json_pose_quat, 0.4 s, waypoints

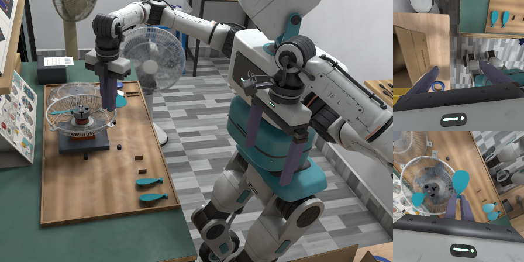R 492 -240 177, -1 0 -100, -63 77 0, 13. L 281 279 307, 0 0 -100, 0 -100 0, 128. Base. Camera 788 803 865, -42 -70 -58, -89 45 10
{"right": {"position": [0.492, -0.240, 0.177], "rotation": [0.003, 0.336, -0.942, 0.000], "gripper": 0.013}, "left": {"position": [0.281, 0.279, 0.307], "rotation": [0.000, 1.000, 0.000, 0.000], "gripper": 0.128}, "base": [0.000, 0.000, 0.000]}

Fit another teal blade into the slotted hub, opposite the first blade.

{"right": {"position": [0.538, -0.302, 0.192], "rotation": [0.003, -0.011, -1.000, 0.000], "gripper": 0.000}}
